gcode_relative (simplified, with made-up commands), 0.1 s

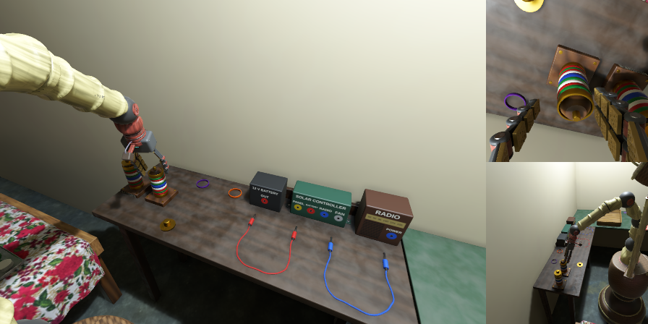R 455 422 165, 23 22 -95, -68 74 0, 76. Camera 197 -313 630, 60 60 -53, 70 -71 -1

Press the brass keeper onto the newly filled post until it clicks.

G91 G1 X-6.9 Y-19.1 Z-8.3 A0.1 B0.0 C-1.3 S49.8
